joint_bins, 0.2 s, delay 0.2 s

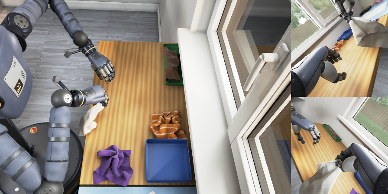R joints 55 36 -56 137 39 -79 51, 433 -11 925, 17 24 -96, 80 54 28, 0, tips 17 44 124, 23 56 127, 4 47 126, -13 47 122, -28 49 110. L joints 47 81 -72 135 34 -18 37, 428 176 838, 31 -30 -90, -65 63 -43, 44, tips 15 -18 124, 21 -76 125, 4 -76 125, -12 -78 122, -27 -79 109. Torso joints 590. Base. Camera 577 -668 1846, 4 59 -80, 100 0 5

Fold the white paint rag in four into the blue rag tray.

128 117 122 110 114 118 136 1 128 128 128 128 128 128 128 128 128 128 128 128 128 128 128 128 128 128 128 128 128 128 116 128 128 128 128 128 128 128 128 128 128 128 128 128 128 128 128 128 128 128
